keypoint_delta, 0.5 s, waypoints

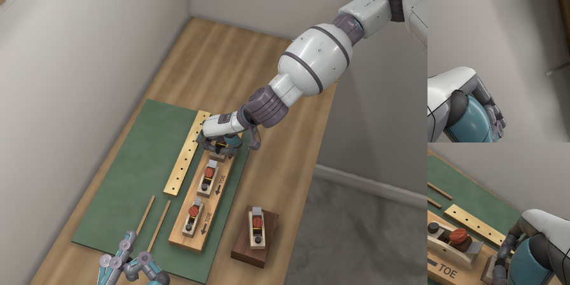R 20 1060 731, -1 100 1, -95 -1 32, 3, tips 26 40 133, 27 72 135, 9 56 79. L -131 698 296, 5 -17 98, 100 1 -4, 0, tips 29 -54 100, 26 -60 154, 8 -54 93. Base. Camera 1130, 1 81 58, 100 -1 0

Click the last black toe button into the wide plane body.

R499502501498500502507501499t500504499i501496498m500499501 L500500500t500500500i500500500m500500500 B500500500
